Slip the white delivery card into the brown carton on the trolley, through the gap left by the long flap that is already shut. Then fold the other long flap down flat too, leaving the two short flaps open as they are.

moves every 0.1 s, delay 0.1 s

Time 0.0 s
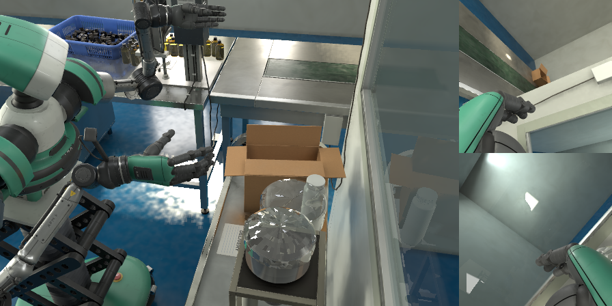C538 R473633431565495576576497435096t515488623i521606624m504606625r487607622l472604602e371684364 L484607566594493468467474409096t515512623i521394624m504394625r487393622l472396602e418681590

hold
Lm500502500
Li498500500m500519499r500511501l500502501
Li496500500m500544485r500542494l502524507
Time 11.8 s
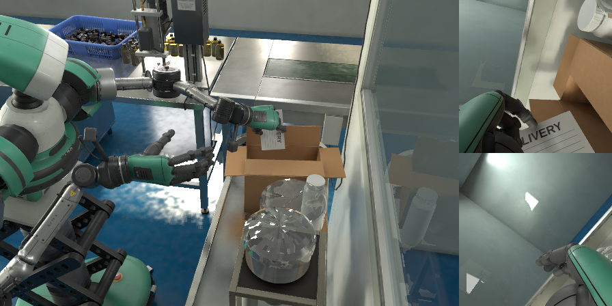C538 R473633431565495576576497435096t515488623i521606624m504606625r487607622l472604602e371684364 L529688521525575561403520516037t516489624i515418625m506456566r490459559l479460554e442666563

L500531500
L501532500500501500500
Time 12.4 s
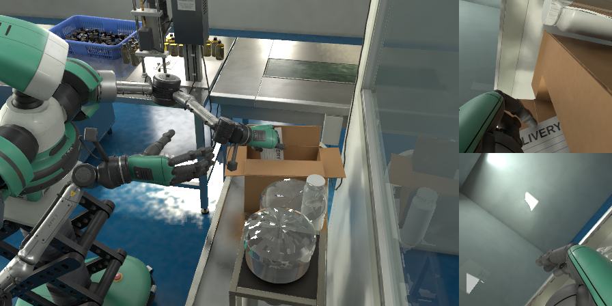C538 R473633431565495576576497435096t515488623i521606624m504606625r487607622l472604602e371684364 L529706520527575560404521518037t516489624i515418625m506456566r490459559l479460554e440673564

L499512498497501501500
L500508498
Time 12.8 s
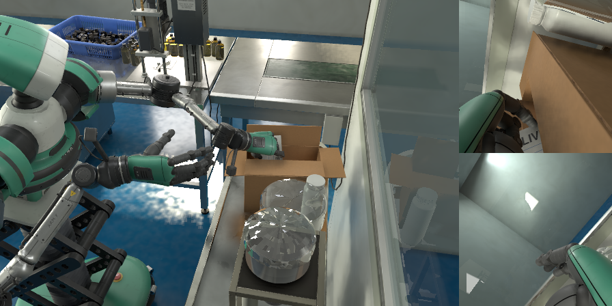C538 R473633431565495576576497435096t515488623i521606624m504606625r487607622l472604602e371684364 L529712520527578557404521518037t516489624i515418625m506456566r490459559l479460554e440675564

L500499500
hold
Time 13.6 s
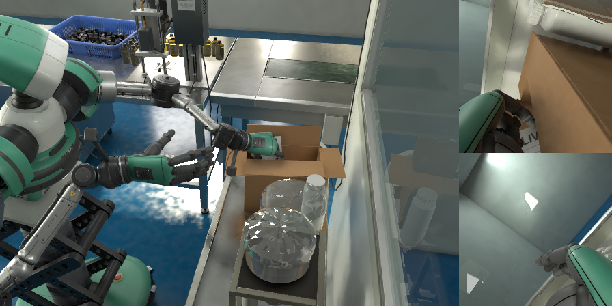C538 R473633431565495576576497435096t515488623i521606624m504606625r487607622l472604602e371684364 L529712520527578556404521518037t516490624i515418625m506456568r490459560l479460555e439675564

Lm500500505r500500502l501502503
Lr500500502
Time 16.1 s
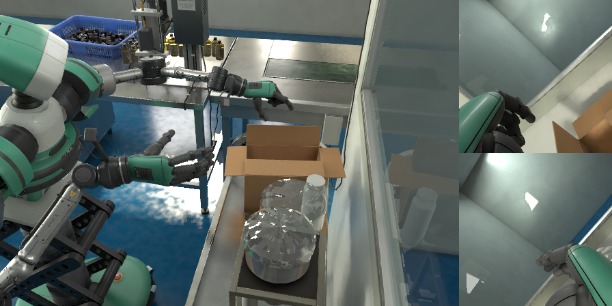C538 R473633431565495576576497435096t515488623i521606624m504606625r487607622l472604602e371684364 L534676533554584506416553512051t515498624i515409625m506456574r490460566l479461559e426667588

L499517529487504493500
L498523519488504494500
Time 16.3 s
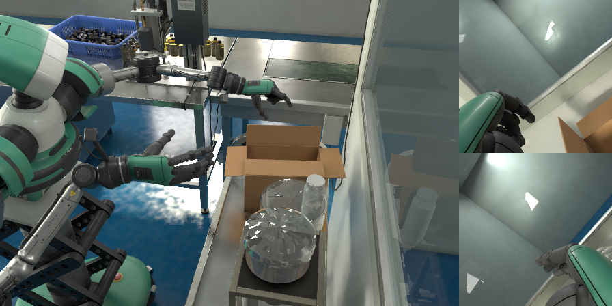C538 R473633431565495576576497435096t515488623i521606624m504606625r487607622l472604602e371684364 L534678539558582498419558509051t515498624i515409625m506456574r490460566l479461559e421668593

L498525507489503495500
L498522493492502497500
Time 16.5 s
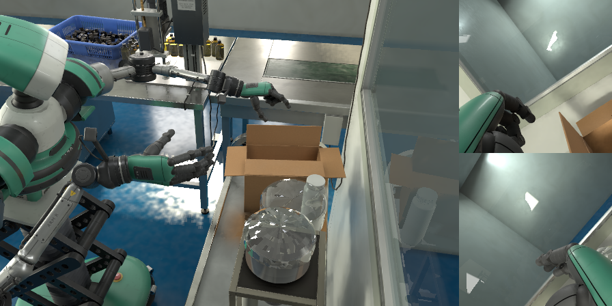C538 R473633431565495576576497435096t515488623i521606624m504606625r487607622l472604602e371684364 L534683542561579489422562506051t515498624i515409625m506456574r490460566l479461559e416668597

L498517483495501498500e501508497
L497509475498501498500
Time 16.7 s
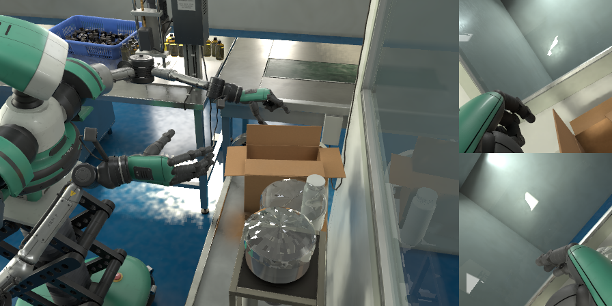C538 R473633431565495576576497435096t515488623i521606624m504606625r487607622l472604602e371684364 L533687540562577484423564504051t515498624i515409625m506456574r490460566l479461559e414670597

L497504472
L498504472
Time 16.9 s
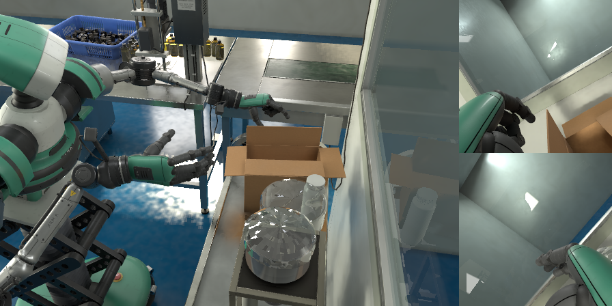C538 R473633431565495576576497435096t515488623i521606624m504606625r487607622l472604602e371684364 L533689535563576483424565504051t514498624i515409625m506456574r490460566l479461559e415672596

L499507474t501500500
L499510478
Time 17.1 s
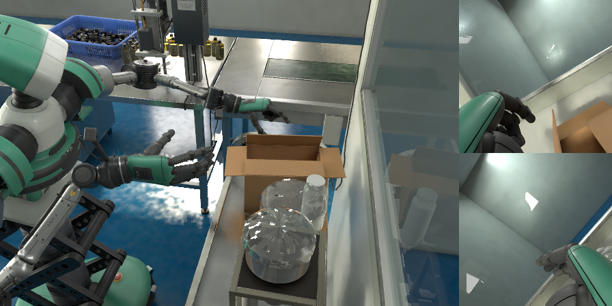C538 R473633431565495576576497435096t515488623i521606624m504606625r487607622l472604602e371684364 L533690529563576483424565504051t514498624i515409625m506456574r490460566l479461559e417674594

L498512482
L498512486
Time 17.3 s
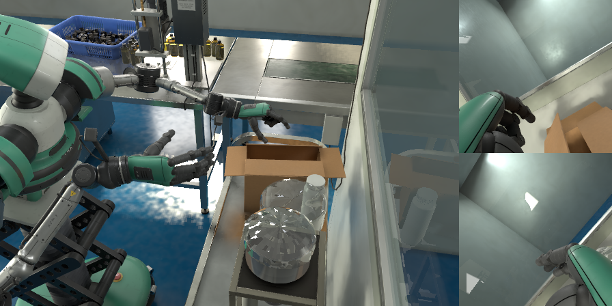C538 R473633431565495576576497435096t515488623i521606624m504606625r487607622l472604602e371684364 L532692525563576483424564504050t515498624i515409625m506456574r490460566l479461559e419676591

L499512489
L500511493
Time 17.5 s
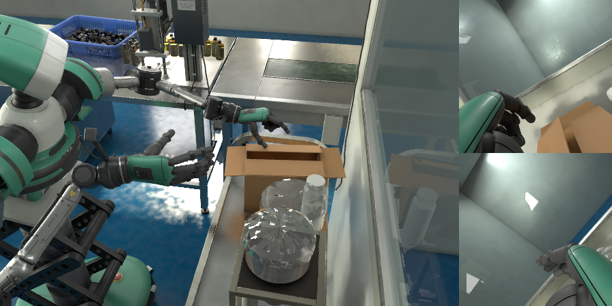C538 R473633431565495576576497435096t515488623i521606624m504606625r487607622l472604602e371684364 L532695522563576483424565504050t515498624i515409625m506456574r490460566l479461559e420678590

L500509495
L499507497
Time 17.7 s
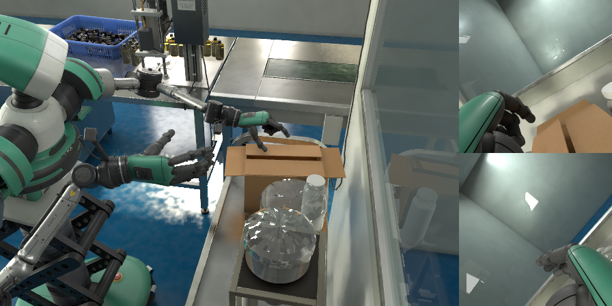C538 R473633431565495576576497435096t515488623i521606624m504606625r487607622l472604602e371684364 L532697521563576483424564504050t515498624i515409625m506456574r490460566l479461559e421680589

L499506498
L500505499
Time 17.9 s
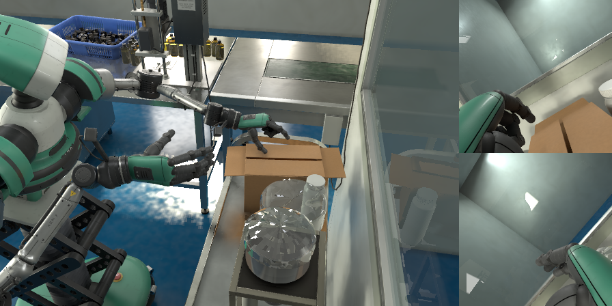C538 R473633431565495576576497435096t515488623i521606624m504606625r487607622l472604602e371684364 L532699520563576483424565504050t515498624i515409625m506456574r490460566l479461559e421681588

L500503500
L500503500
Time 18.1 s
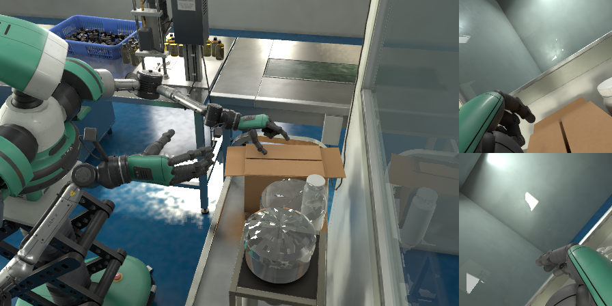C538 R473633431565495576576497435096t515488623i521606624m504606625r487607622l472604602e371684364 L532699520563576483424565504050t515497624i515409625m506456574r490460566l479461559e421681588

L501503500t500501500
L501503500t500502500
hold
Lt500503500
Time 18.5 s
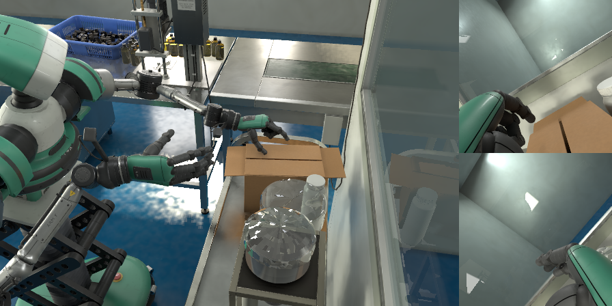C538 R473633431565495576576497435096t515488623i521606624m504606625r487607622l472604602e371684364 L532699520563576483424564504049t515496625i515409625m506456574r490460566l479461559e421681588

hold
Lt500504500
L501499500
L500494500t500505499
L497485500e500491504
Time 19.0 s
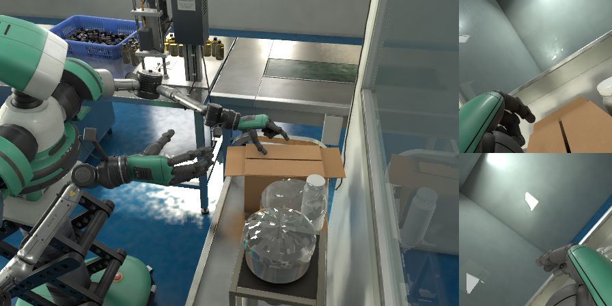C538 R473633431565495576576497435096t515488623i521606624m504606625r487607622l472604602e371684364 L532699520563576483423564504050t515497625i515409625m506456574r490460566l479461559e421681588

L492476501t500501499e499487507
L485468502t500498500e496485510
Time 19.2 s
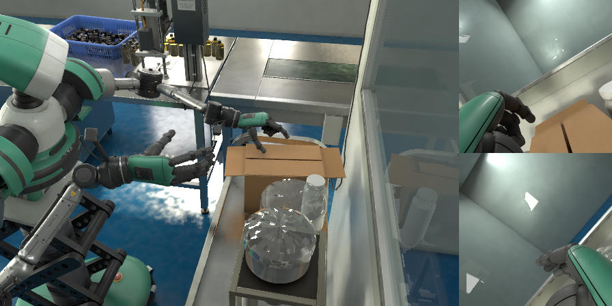C538 R473633431565495576576497435096t515488623i521606624m504606625r487607622l472604602e371684364 L531696520563576483424564504053t515501624i515409625m506456574r490460566l479461559e421680589

L479465502500499500500e493484513
L474462503
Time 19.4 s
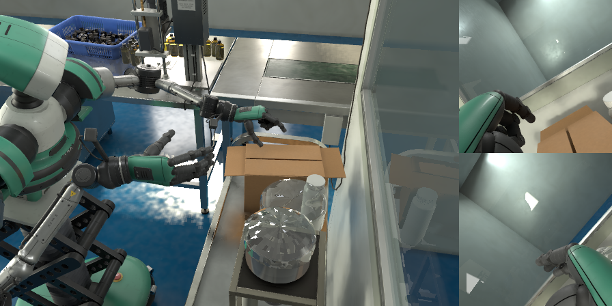C538 R473633431565495576576497435096t515488623i521606624m504606625r487607622l472604602e371684364 L528689521563576483424565504052t515499624i515409625m506456574r490460566l479461559e420677591

L471464504
L472468504
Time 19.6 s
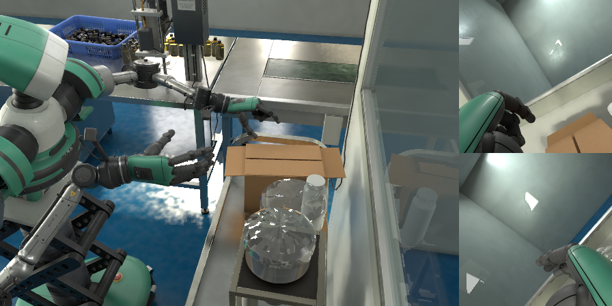C538 R473633431565495576576497435096t515488623i521606624m504606625r487607622l472604602e371684364 L522682521564575484424565503051t515499624i515409625m506456574r490460566l479461559e418673594

L476474503
L483481502
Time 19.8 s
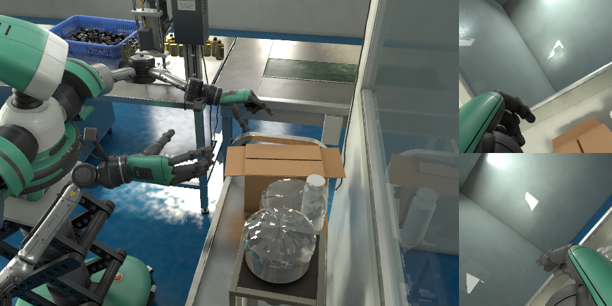C538 R473633431565495576576497435096t515488623i521606624m504606625r487607622l472604602e371684364 L516675522564575484424565503051t515499624i515409625m506456574r490460566l479461559e415670597

L489488501
L495494500
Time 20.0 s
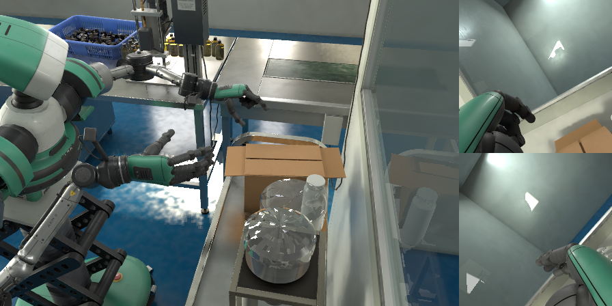C538 R473633431565495576576497435096t515488623i521606624m504606625r487607622l472604602e371684364 L513672522564575484424565503051t515499624i515409625m506456574r490460566l479461559e414668598

hold
hold
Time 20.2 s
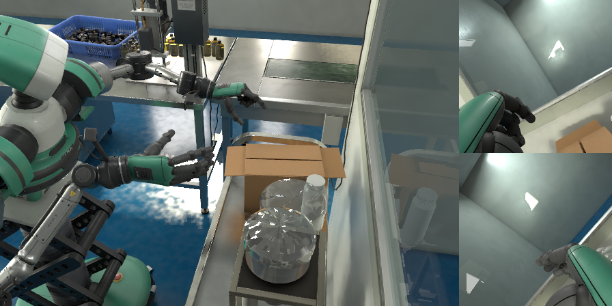C538 R473633431565495576576497435096t515488623i521606624m504606625r487607622l472604602e371684364 L512671522564576484424565503051t515499624i515409625m506456574r490460566l479461559e413667599

hold
hold
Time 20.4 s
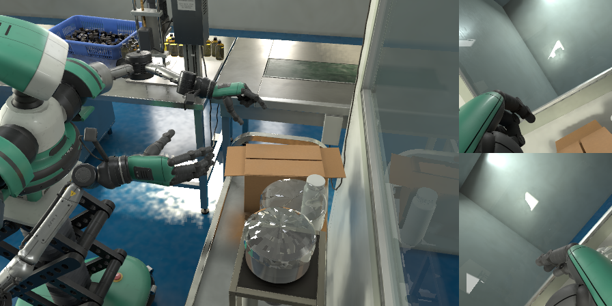C538 R473633431565495576576497435096t515488623i521606624m504606625r487607622l472604602e371684364 L512671522563576484424565503051t515499624i515409625m506456574r490460566l479461559e413667599

hold
hold
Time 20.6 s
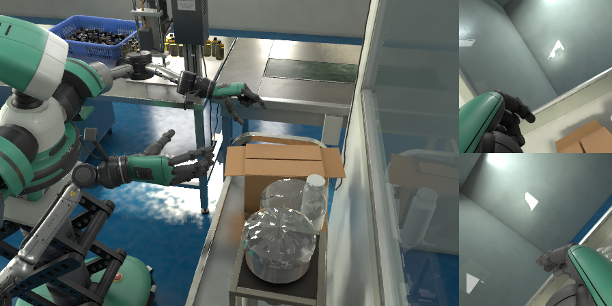C538 R473633431565495576576497435096t515488623i521606624m504606625r487607622l472604602e371684364 L512671522563576484424565503051t515499624i515409625m506456574r490460566l479461559e413667599

hold
hold
